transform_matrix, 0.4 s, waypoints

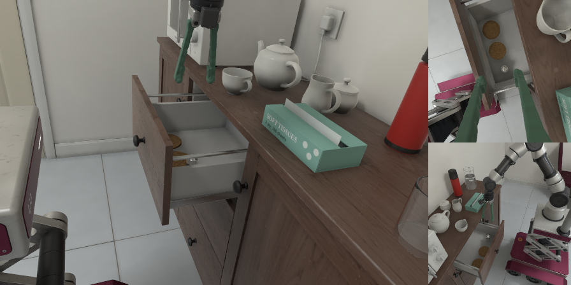R 485 239 888, 2 21 -98, 100 -9 0, 60. Camera 242 -422 1117, 37 78 -50, 92 -37 12
matrix: 0.086 0.996 0.016 0.485 0.974 -0.087 0.210 0.239 0.210 -0.002 -0.978 0.888; gripper: 0.060

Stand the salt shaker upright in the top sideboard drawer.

done
